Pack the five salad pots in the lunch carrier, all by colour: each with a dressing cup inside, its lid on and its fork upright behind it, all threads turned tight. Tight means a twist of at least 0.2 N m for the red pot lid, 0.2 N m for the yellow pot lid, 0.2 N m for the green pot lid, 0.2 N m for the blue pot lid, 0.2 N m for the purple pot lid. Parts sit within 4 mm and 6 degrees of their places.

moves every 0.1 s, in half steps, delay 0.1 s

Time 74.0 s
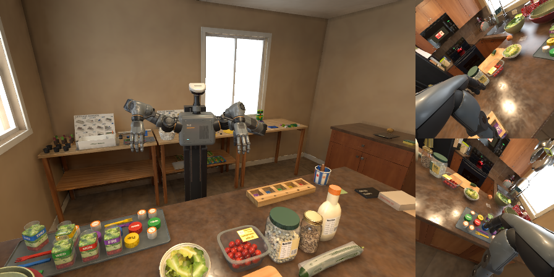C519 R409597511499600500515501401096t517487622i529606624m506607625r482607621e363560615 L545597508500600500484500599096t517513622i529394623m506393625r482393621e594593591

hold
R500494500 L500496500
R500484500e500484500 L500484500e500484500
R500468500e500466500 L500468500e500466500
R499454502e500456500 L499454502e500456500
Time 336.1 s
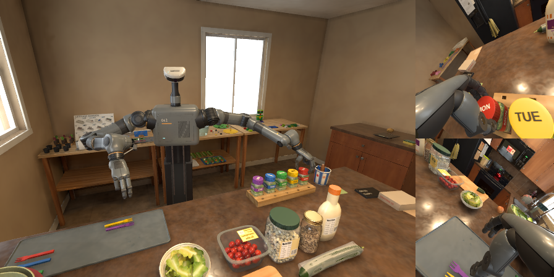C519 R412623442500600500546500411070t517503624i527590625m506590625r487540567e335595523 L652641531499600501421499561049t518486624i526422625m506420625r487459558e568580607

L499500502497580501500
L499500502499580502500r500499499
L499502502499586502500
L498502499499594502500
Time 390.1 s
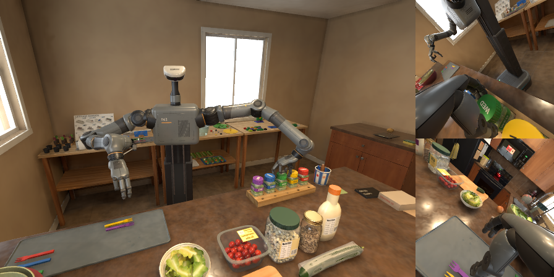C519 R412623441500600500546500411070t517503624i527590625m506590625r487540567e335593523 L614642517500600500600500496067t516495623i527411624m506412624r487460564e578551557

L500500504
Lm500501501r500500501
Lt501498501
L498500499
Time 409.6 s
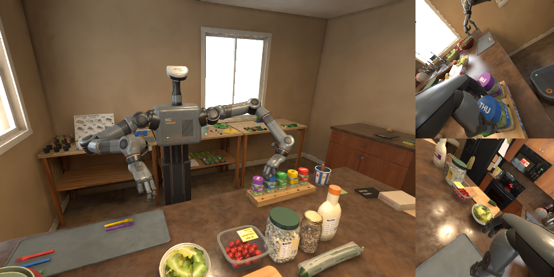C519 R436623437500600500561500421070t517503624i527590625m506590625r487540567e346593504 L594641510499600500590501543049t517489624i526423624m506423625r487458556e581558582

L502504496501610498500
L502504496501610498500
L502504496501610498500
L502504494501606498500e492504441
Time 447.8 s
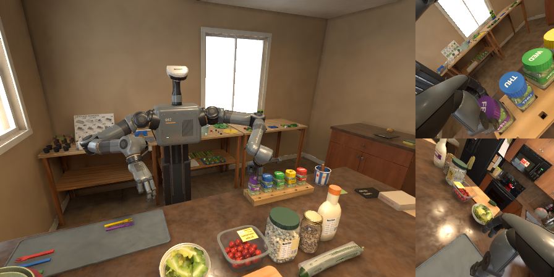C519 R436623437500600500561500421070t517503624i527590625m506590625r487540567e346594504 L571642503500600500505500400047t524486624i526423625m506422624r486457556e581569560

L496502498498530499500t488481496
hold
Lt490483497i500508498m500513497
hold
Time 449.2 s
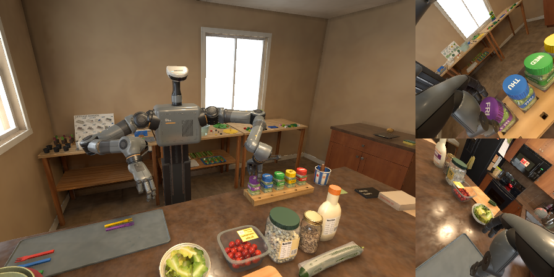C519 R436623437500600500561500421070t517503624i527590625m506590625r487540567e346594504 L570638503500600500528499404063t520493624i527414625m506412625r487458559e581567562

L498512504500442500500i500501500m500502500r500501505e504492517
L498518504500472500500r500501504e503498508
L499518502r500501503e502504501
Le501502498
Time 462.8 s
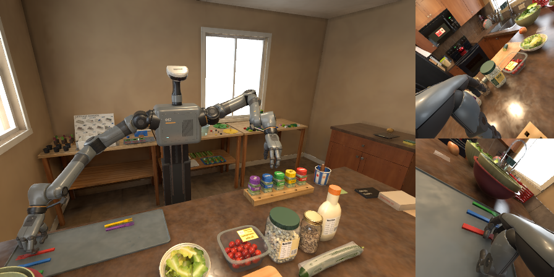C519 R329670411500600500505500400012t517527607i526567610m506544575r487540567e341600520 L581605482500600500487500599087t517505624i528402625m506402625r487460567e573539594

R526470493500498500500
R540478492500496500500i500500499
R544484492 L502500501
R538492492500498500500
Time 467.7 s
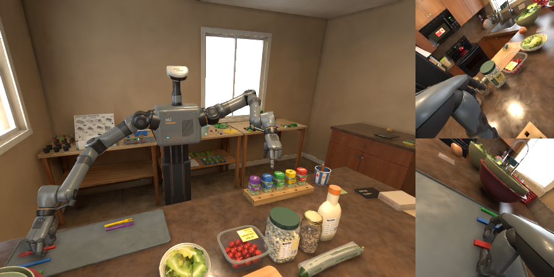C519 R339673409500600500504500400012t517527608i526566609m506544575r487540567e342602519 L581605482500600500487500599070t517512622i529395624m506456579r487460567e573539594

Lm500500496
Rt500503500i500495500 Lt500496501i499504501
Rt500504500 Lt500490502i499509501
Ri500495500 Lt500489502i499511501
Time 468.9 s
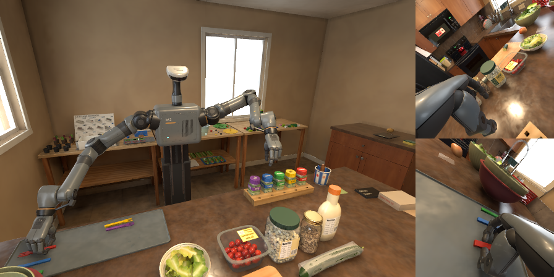C519 R339673409500600500504500400003t517531607i525556609m506544574r487540566e342602519 L581605482500600500487500599028t517485624i526425625m506456575r487460567e573539594

Rm500500497r500500497 Lt500498499i499507499m500500498r500500498
Rm500500497r500500497 Lt500499500i500501500m500500501r500499500
Rm500500497 Lt500495500m500500501
Rm500500497r500500497 L489500495500502500500m500500501r500500501
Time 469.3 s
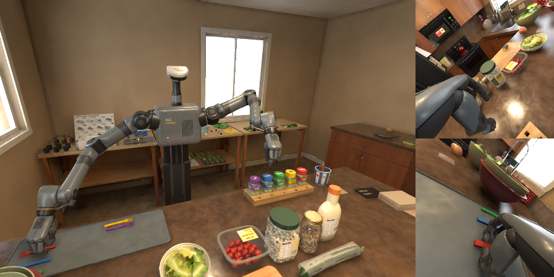C519 R339673409500600500504500400001t517532607i525556609m506544571r487540562e342602519 L581605482500600500487500599023t517483624i526431625m506456574r487460566e573539594

R500500500 L462500482500510500500i500499500
R500498500m500500497r500501498 L430498469500518500500
R498492499 L402498455500526500500
R500478500 L385500449500530500500
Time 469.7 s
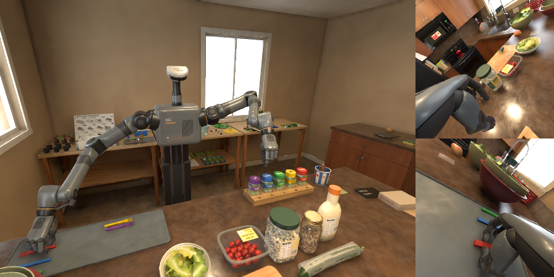C519 R339672409500600500504500400001t517532607i525556609m506544567r487541559e342602519 L571605477500600500496500600022t517480624i526428625m506456575r487460567e576544589

R504452502m500500499r500501499 L379500448500534500500e526552426
R520434504497496507500 L379498448500538500500
R552430510495484522500 L379498448500540500500
R586440518491474533500 L380500451500542500500
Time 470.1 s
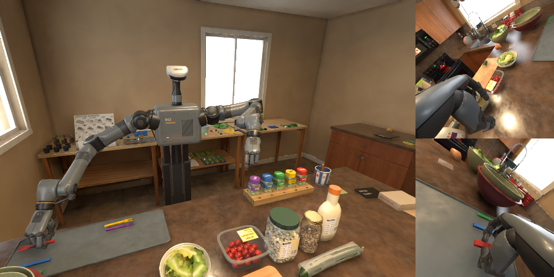C519 R342662410496600498507499400001t517532607i525556609m506544566r487542558e338596523 L545605465500600500523500597021t517480624i526428625m506456575r487460567e581556571

R616448522485468541500 L380498449500544500500
R631456528480462548500 L380498449500546500500e478540390
R635460529473458550500 L380500449500548500500e468528388
R634462531465456548500 L379500448497550501500
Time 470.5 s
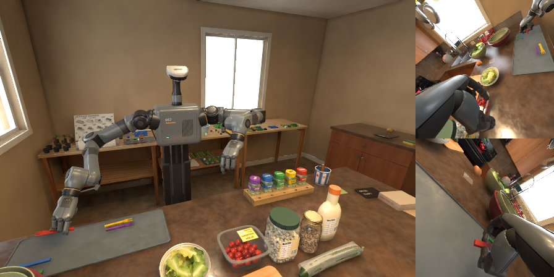C519 R366650414467592481533492406001t517532607i525556609m506544565r487542558e337598528 L520605454501600501553499585021t517480624i526428625m506456575r487460567e577565547

R631462534456454549500 L376498449497550501500
R631462534451450547500 L374498449499548502500
R632462532446450543500 L376498449500544500500
R630464531443452535500e536560534 L378500450500542500500
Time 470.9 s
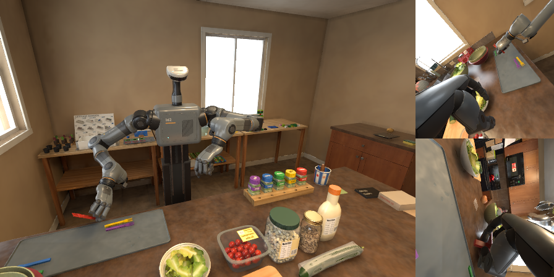C519 R389642420453569445563483424001t517532607i525556609m506544565r487542558e340605532 L497604443500600500577500563021t517480624i526428625m506456575r487460567e567569529

R628464531442454526500e541562536 L378500450499540502500
R626466530444456520500e550562531 L380498451497536501500
R629474529446458515500e547550511 L386500451498532499500
R632484526453462509500e533530477 L399508457498528499500
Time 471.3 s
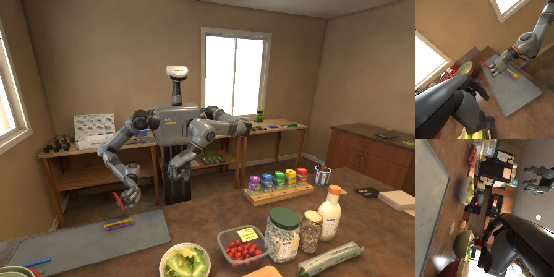C519 R417632426467529410587473459001t517532607i525556609m506544565r487542558e349618539 L471604432500600501593499538021t517480624i526428625m506456575r487460567e545569509

R633496524464470505500e531522450 L420528468499524502500
R625502521473478502500e537524446 L451546478499518502500
R605502517 L479556487
R576500514497494501500 L497552497
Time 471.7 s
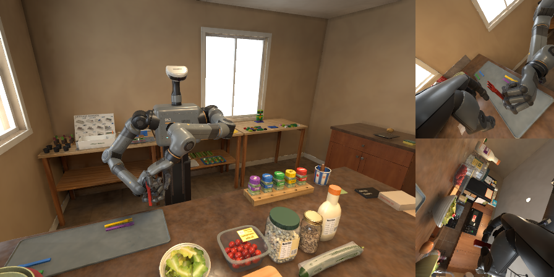C519 R444629431486501401594468487001t517532607i525556609m506544565r487542558e357624533 L454610424501600501598499520021t517480624i526428625m506456575r487460567e524569501

R539500510 L502530501
R511500505
hold
R494500498
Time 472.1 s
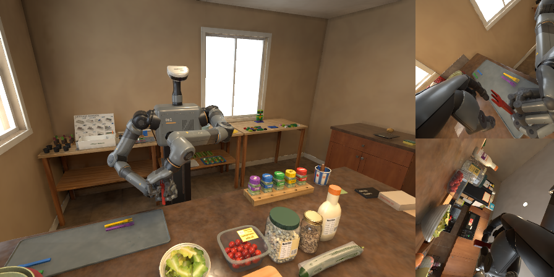C519 R455629433489500401594468489001t517532607i525556609m506544565r487542558e363629531 L453617423500600500598500519021t517480624i526428625m506456575r487460567e522572501

L500500500
hold
R503500499
hold
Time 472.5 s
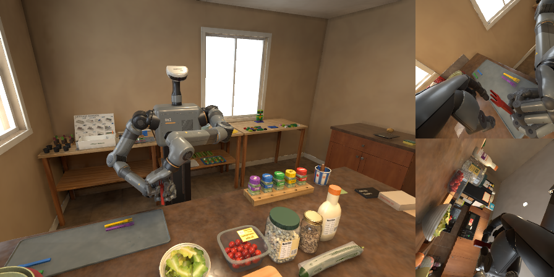C519 R454629433489500401594468490001t517532607i525556609m506544565r487542558e363628531 L453617423500600500598500520021t517480624i526428625m506456575r487460567e522572501

hold
R493502480499494502500 Lt500497500i500502500
R487500462499488502500i499495498m500501499 Lt500494500i500505500
R488500456499490502500r500501499 Li500505500
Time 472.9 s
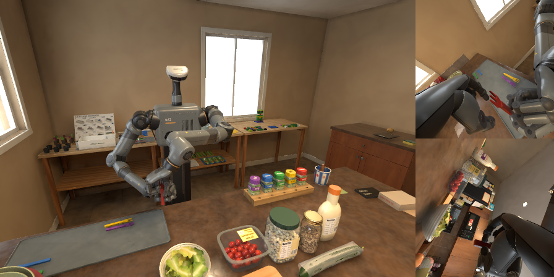C519 R454629430492499400595469492001t517532607i525556609m506544565r487542558e360625526 L453617424500600500598500520020t517479624i526429625m506456575r487460567e522572501

R494500463 L501500498t500494500i500505500
R498500480i500495497m500500499 Lt500495500i500505500
Lt500495500i500505500
R501498503 Lt500495500i500506500
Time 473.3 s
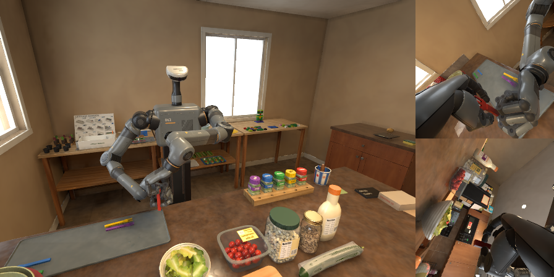C519 R452629424495499400595469495002t517532607i525555609m506545564r486543557e360623522 L453617423500600500598500520011t517472624i525434625m506456575r487460567e522572501

Lt500495500i500506500
Lt500495500i500506500
Lt500495500i500506500
R500500500 Lt500499499i500503499
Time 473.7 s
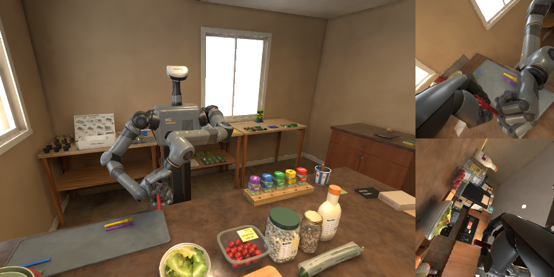C519 R452629424495499400595469495002t518532608i525555609m506545564r486543557e360623522 L453617423500600500598500520001t517467624i525442625m506456575r487460567e522572501

Lt500495498i499505498m500500499r500500499
Lt501491497i499508497m500500497r500500497
hold
Lm500500497r500500497
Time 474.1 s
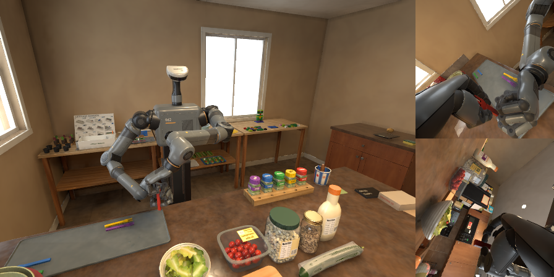C519 R452629424495499400595469495002t517532607i525555609m506545564r486543557e360623522 L453617423500600500598500520000t516466624i524443625m506456574r487460565e522572501

Li499508497m500500497r500500497
Lm500500497r500500497
Lm500500497r500500497
Rt500503499i500497498r500500499
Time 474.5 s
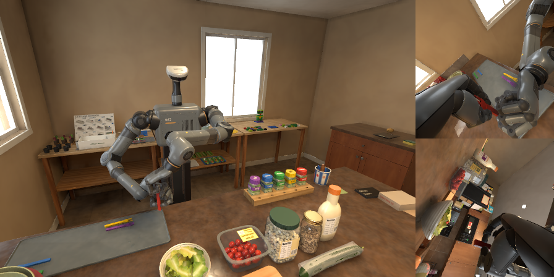C519 R452629424495499400595469495002t517532607i525555609m506545564r486543557e360623522 L453617423500600500598500520000t516466624i524443625m506456569r487460561e522572501

Rt500501499i500499499r500500499 Lm500500497r500499497
Rt500499500i500501500r500500501
Rt500498500i500501500r500500501
Rt500498500i500502500 Lt502491498m500500497r500499498
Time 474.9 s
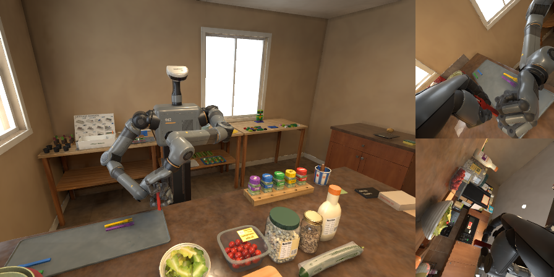C519 R452629424495499400595469495003t517531607i525557609m506545564r486543557e360623522 L453617423500600500598500520000t516466624i524443625m506456566r487459558e522572501

Rt500497500i500502500
Rt501495500i501507499m500500502r500499501
Rt500492502i501510500m500499505r500499504
Rt500495500i501509500m500500506r500499505
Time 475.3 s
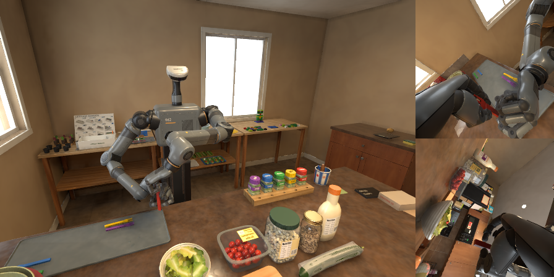C519 R452629424495499400595469495009t518527607i525561609m506545565r487542558e360623522 L453617423500600500598500520000t516465624i524443625m506456564r487458556e522572501

Rt500498500m500500506r500499505
Rm500500506r500499505
R500500504r500499504
R500500511r500499503
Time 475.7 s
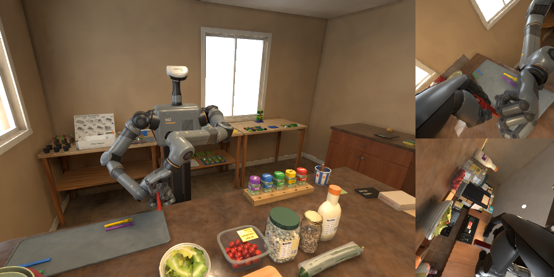C519 R452629424495499400595470495016t518524608i526568609m506544573r487541565e360623522 L453617423500600500598500520000t516465624i524443625m506456564r487458556e522572501

R501500524m500500501
R502500538
R505500552m500500501
R501500556502502501500
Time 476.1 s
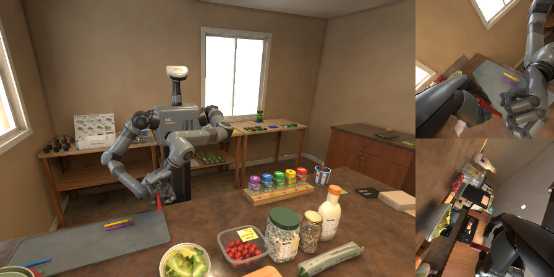C519 R453629430495499400595470495016t518524608i526568609m506544574r487540567e359623525 L453617423500600500598500520000t516465624i524443625m506456564r487458556e522572501

R483496536515510500500
R464490509528518501500
R456488497535520499500
R457488495536522495500 Lt503492498m500499499r500499500
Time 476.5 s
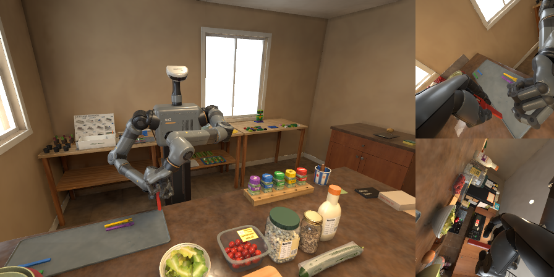C519 R447628436486513402594471483016t518524608i526568609m506544575r487540567e361628539 L453617423500600500598500520000t516465624i524443625m506456564r487458556e522572501

R463492496539522494500
R464494494541522495500
R457492493546526493500
R444486490560534481500
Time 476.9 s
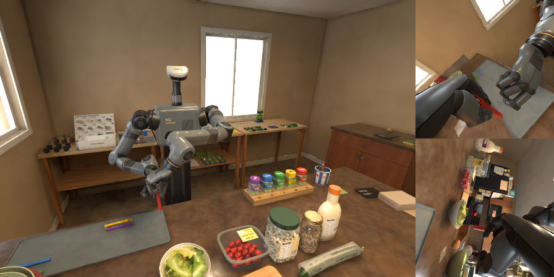C519 R438627435472541413589476460016t518524608i526568609m506544575r487540567e362629539 L453617423500600500598500520000t517466624i524443625m506455563r486457556e522572501

R435484489570542470500
R432484487574546461500
R427484488573546454500
R417482486565546447500
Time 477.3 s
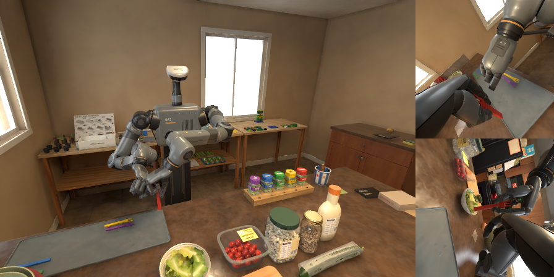C519 R422626433468587462563489423016t518524608i526568609m506544575r487540567e369630524 L453617423500600500598500520000t517466624i524443625m506455563r486457556e522572501

R410484487556544443500
R416488489543536448500
R433492494528526462500
R465494496513516479500
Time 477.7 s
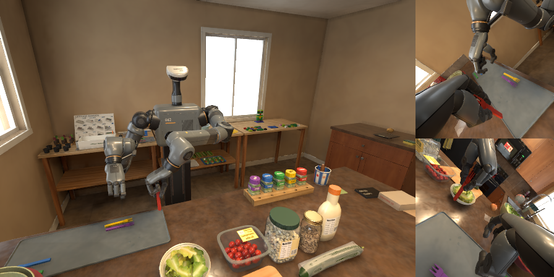C519 R406624432498600498538499408016t518524608i526568609m506544575r487540567e375631519 L453617423500600500598500520000t517466624i524443625m506455563r486457556e522572501

R490498498
hold
hold
R502500501 L513476505500494500500t503490497i499510496m500500501
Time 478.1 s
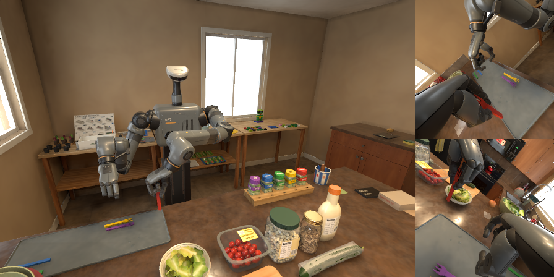C519 R405623432501600500536500407016t518524608i526568609m506544575r487540567e376632519 L453617423500600500598500520000t517466624i524443625m506455563r486457556e522572501

L530456510500486500500t503485495i499515494
L563462519500472500500t504484494e588484523
L596484530500458500500t503483494i498516493e617496541
L622500541500444500500t504484495e637504567
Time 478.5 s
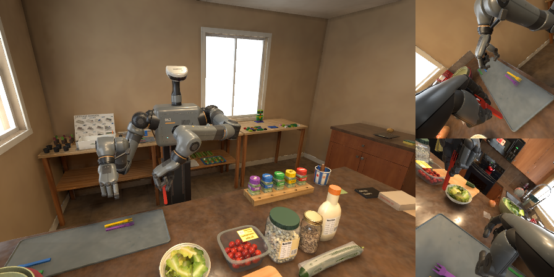C519 R404624431501600500536499407016t518524608i526568609m506544575r487540567e376632519 L462610426501600500594499534000t517465623i524443625m506455564r486457556e533570503

L633506545500434500500e634504585
L634508548500428500500e619496594
L632508547502426501500
R496500500 L630510547502432501500
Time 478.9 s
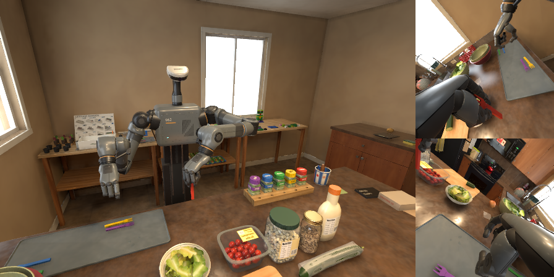C519 R405623432500600500536500407016t518524608i526568609m506544575r487540567e376631519 L491612437501600499567500575000t516465623i524443625m506455564r486457556e560570521

L625508542500440500500
L610508536500452500500
L588506527502466501500
L548504515503482499500
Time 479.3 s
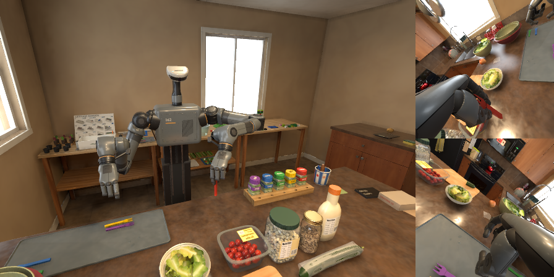C519 R405623432500600500536499407016t518524608i526568609m506544575r487540567e376632519 L515613446500600499531501595000t516465624i524443625m506455564r486457556e574569541

L514500503501494498500
hold
hold
R502500501 L502500501 B500500499
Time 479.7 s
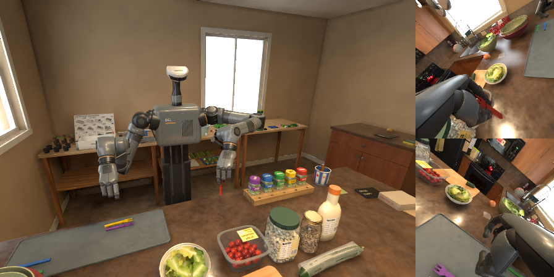C519 R404623431500600500536499407016t518524608i526568609m506544575r487540567e376632519 L519614447501600500527500596000t516465624i524443625m506455564r486457556e576569546

B500500495
R502498501 B500500488
B500500478
R496500500 L494498498 B500500468
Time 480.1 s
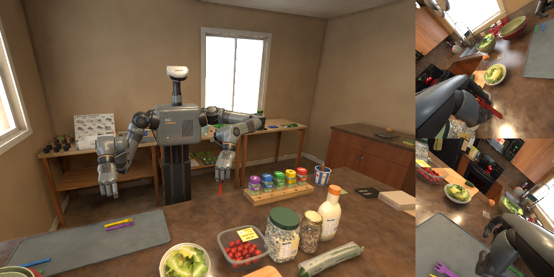C519 R401623433500600500533499406016t518524608i526568609m506544575r487540567e374632521 L516614445501600500530500595000t516465624i524443625m506455564r486457556e575569542

B500500459
B500500452
R497500501 B500500446
L499500502 B500500440
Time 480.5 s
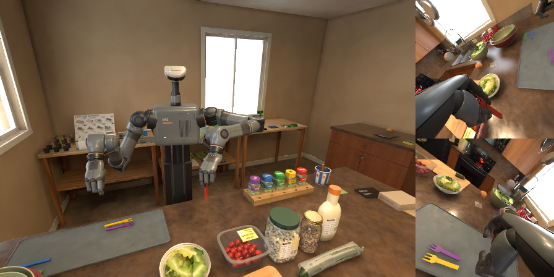C519 R384623440500600500522500402016t518524608i526568609m506544575r487540567e369632529 L499614438501600500541500591000t516465624i524443625m506455564r486457556e571569530

B500500434
L497500501 B500500428
R497500501 B500500423
B500500420
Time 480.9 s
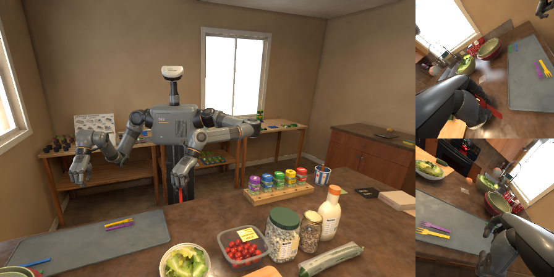C519 R354623459500600500499500400016t518524608i526568609m506544575r487540567e359632551 L466614431501600500560500580000t516465624i524443625m506455564r486457556e556569501

B500500417
R499500502 B500500416
B500500415
B500500416
